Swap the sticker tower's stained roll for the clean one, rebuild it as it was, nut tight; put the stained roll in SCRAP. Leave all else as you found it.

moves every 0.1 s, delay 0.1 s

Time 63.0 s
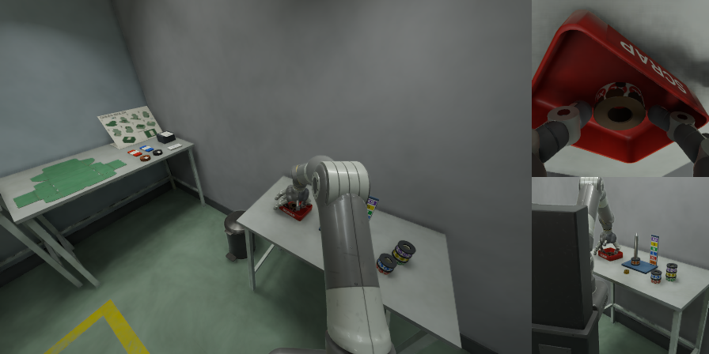C535 R540678436500594533401496513061t500457676i530607670m500541678r470606670e541561329

R500484500i500515489
R500472500r500508494
R501464499t500497500i500507495m500502500r500507495
R503466493500501500500t500495500m500505500r500506495
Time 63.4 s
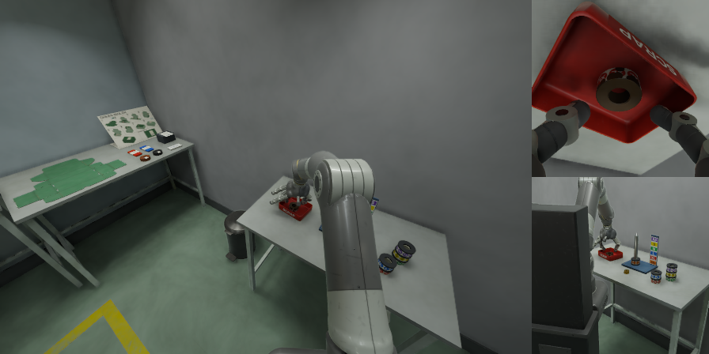C535 R540669436500594533401496512062t500456676i530621660m500542678r470620661e541559326

R507474486500502500500
R513486475501503499500
R518495464501504499500
R522499458501505499500
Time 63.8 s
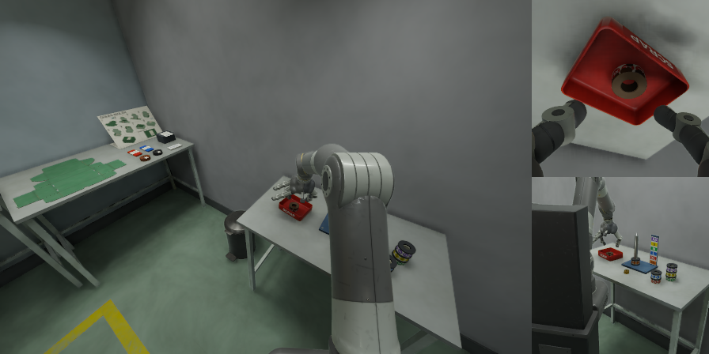C535 R545659427502594534401496516071t500452676i530624657m500546678r470624657e542550317

R526500458501505499500
R528501458501505499500
R529501459501505499500
R531500461501505498500
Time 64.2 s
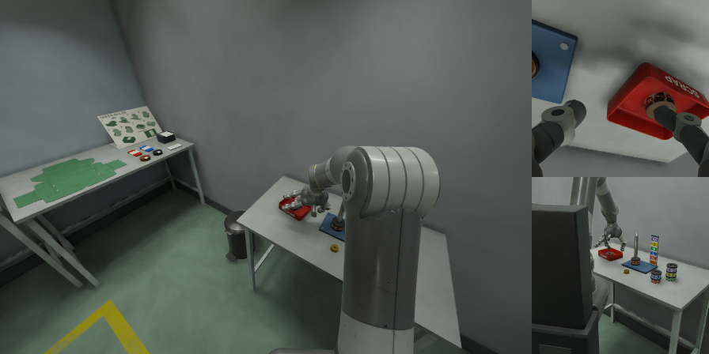C535 R556659408506593537403497523071t500452676i530624657m500546678r470624657e544541303

R532500462501506498500
R533501463501507499500
R535501464501508499500
R536501465501507498500
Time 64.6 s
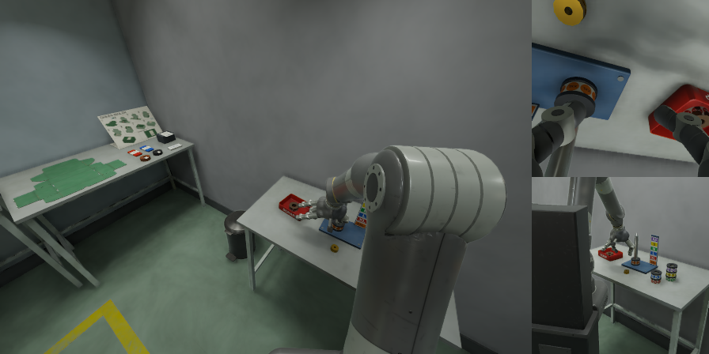C535 R573659390512591538406498534071t500452676i530624657m500546678r470624657e547534288

R536500466501507498500
R538500467501507498500
R539501469501506498500
R538501469502506499500
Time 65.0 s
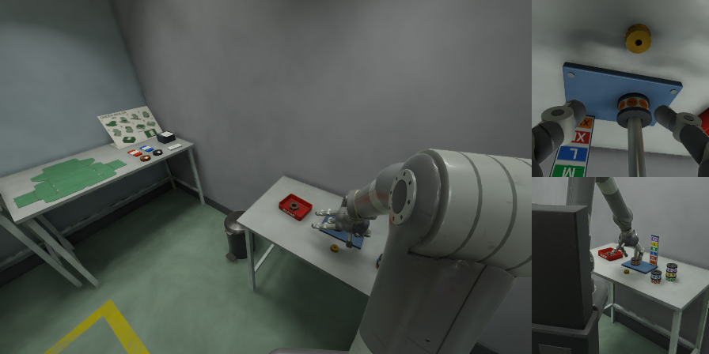C535 R590659375518590539410500543071t500452676i530624657m500546678r470624657e549531280

R538500468502506499500
R539500468501506498500
R539501469501506498500
R537501470501506499500
